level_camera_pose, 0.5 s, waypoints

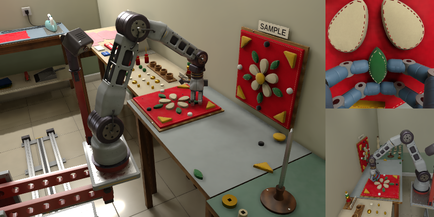R 138 740 1329, 0 100 0, 18 0 98, 22, tips 18 -21 129, 18 17 129, -18 6 127, -18 -6 127. Base. Camera 756, -3 50 87, 100 5 0
R534685582500600500518500598022t500500500i500500500m500500500r500500500 B500500500

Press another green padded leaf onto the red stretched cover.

R534683582500600500518500598007t500510497i500486495m500495497r500505497
